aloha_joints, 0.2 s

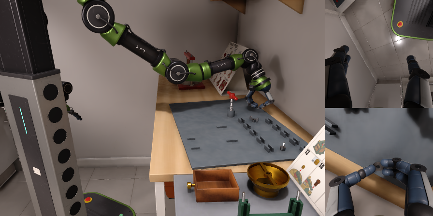R joints 49 46 55 -33 -78 -125, 488 -770 913, 0 0 -100, 24 97 0, 11, tips 0 -15 129, 12 12 131, -12 13 131. L joints 0 -43 129 0 -108 0, 191 220 746, 30 0 -95, -95 0 -30, 126, tips 0 75 145, 12 -74 147, -12 -74 147. Torso joints 601. Base. Camera -656 -933 1339, 80 48 -36, 50 -86 -4
[-0.002, -0.749, 2.247, -0.002, -1.894, 0.000, 1.00, 0.000, 0.075, 0.145, 0.012, -0.074, 0.147, -0.012, -0.074, 0.147, 0.847, 0.800, 0.965, -0.568, -1.354, -2.173, 0.09, 0.000, -0.015, 0.129, 0.012, 0.012, 0.131, -0.012, 0.013, 0.131, 0.601, 0.000, 0.000, 0.000]

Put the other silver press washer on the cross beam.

[0.001, -0.748, 2.247, -0.003, -1.893, -0.004, 1.00, 0.000, 0.075, 0.145, 0.012, -0.074, 0.147, -0.012, -0.074, 0.147, 0.771, 0.746, 1.123, -0.573, -1.448, -2.208, 0.00, 0.000, -0.011, 0.127, 0.012, 0.011, 0.131, -0.012, 0.009, 0.129, 0.601, 0.000, 0.000, 0.000]
